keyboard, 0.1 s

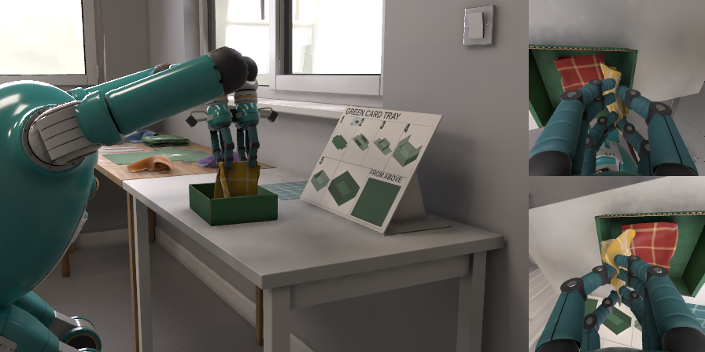R -93 224 1498, 17 96 -21, -34 25 91, 0, tips 0 -10 146, 12 4 146, -12 5 147. L -36 224 1521, 7 97 -25, 33 -26 -91, 0, tips 0 9 146, 12 -10 147, -12 -7 147. Base. Camera 365, 0 17 99, 100 1 0

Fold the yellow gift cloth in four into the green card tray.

R> d1 f1 s1 L> f1 s1
